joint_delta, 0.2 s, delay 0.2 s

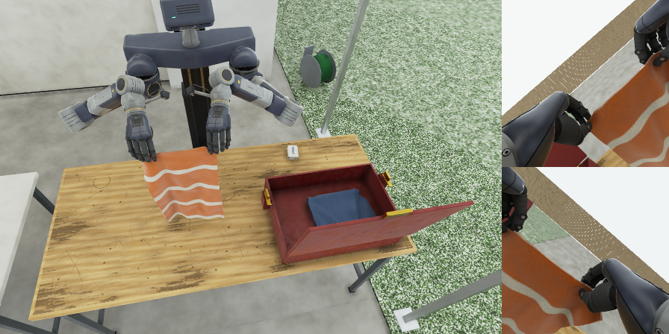R joints 50 95 -49 111 61 -87 47, 521 -173 494, 42 5 -91, 90 11 42, 0, tips 17 46 121, 23 59 126, 4 57 125, -13 51 122, -28 53 109. L joints 22 95 -52 104 47 -97 53, 520 31 495, 41 -8 -91, -89 20 -41, 0, tips 18 -46 122, 23 -61 127, 5 -58 126, -12 -50 122, -28 -52 110. Torso joints 615. Base. Camera 1184 10 1262, -59 13 -80, 18 98 3

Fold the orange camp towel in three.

R495515516485509490498500t503532480i496474488m500489495r500500500l500500500 L493515510489502495496500t504467479i496528487m500514493r500500500l500500500 B500500500
